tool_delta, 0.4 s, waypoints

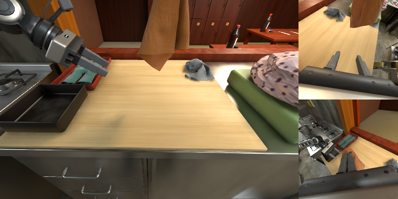R 72 -78 347, -68 53 50, 60 0 80, 2. L -135 165 346, 75 64 18, 23 0 -97, 50. Base. Head 0 40. Camera 316, 0 64 77, 100 0 0

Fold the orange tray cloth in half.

R500500500500500500501 B500500500
